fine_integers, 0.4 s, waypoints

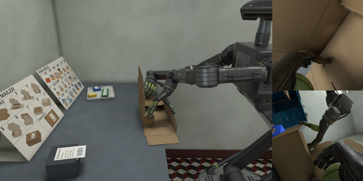R 597 -123 83, 39 66 -64, -38 75 54, 26, tips 15 26 124, 21 67 125, 4 67 125, -12 68 122, -27 70 109. L 523 88 64, -16 43 -89, -98 -18 9, 96, tips 15 19 119, 23 -116 118, 0 -112 122, -13 -108 121, -28 -106 101. Base. Camera 610 1115 605, 5 -93 -36, -100 -4 -2
59735,-12270,8275,-3140,24311,9111,2585,1472,2626,12427,2076,6685,12483,423,6738,12523,-1249,6753,12192,-2721,6977,10895,52316,8782,6407,-21696,18463,6021,9600,1472,1924,11937,2252,-11632,11826,18,-11221,12182,-1252,-10832,12092,-2783,-10633,10095,0,0,0

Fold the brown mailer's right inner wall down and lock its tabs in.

59718,-11871,8275,-3138,24395,9052,1242,1494,2891,12417,2074,6692,12481,357,6769,12472,-1243,6687,12186,-2722,6911,10885,52116,8773,5007,-21551,18333,5736,9600,1506,1895,11954,2063,-11267,11966,371,-11336,12177,-1249,-10831,12095,-2819,-10682,10095,41,-3,-1
